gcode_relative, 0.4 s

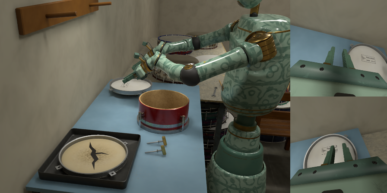R 663 -186 139, 81 0 -59, 0 -100 -1, 24. L 668 63 142, 82 -1 -58, 0 -100 1, 25. Base. Camera 378 1465 649, 12 -91 -39, -99 -14 2

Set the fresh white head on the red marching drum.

M100 (base) -0.7 -45.8 -0.1
